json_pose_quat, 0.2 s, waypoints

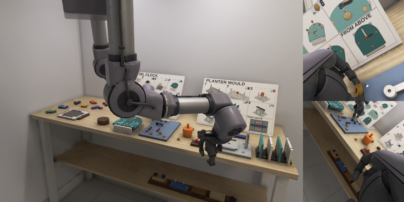R 358 -156 85, -1 2 -100, 30 95 2, 20, tips 15 22 108, 23 71 110, 5 43 74, -11 40 66, -27 38 59. L 396 465 20, 3 3 -100, -58 -82 -4, 9, tips 14 -29 124, 22 -63 126, 5 -44 66, -12 -41 58, -27 -39 53. Base. Camera -83 -730 511, 34 89 -28, 94 -35 2
{"right": {"position": [0.358, -0.156, 0.085], "rotation": [0.006, -0.151, -0.989, -0.009], "gripper": 0.020, "thumb": [0.015, 0.022, 0.108], "index": [0.023, 0.071, 0.110], "middle": [0.005, 0.043, 0.074], "ring": [-0.011, 0.040, 0.066], "little": [-0.027, 0.038, 0.059]}, "left": {"position": [0.396, 0.465, 0.020], "rotation": [0.018, -0.953, 0.302, -0.008], "gripper": 0.009, "thumb": [0.014, -0.029, 0.124], "index": [0.022, -0.063, 0.126], "middle": [0.005, -0.044, 0.066], "ring": [-0.012, -0.041, 0.058], "little": [-0.027, -0.039, 0.053]}, "base": [0.000, 0.000, 0.000]}

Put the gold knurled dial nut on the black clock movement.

{"right": {"middle": [0.005, 0.044, 0.073]}, "left": {"position": [0.397, 0.465, 0.032], "gripper": 0.000, "thumb": [0.016, -0.038, 0.122], "index": [0.021, -0.055, 0.124], "middle": [0.005, -0.044, 0.064], "ring": [-0.012, -0.042, 0.056], "little": [-0.027, -0.039, 0.052]}}
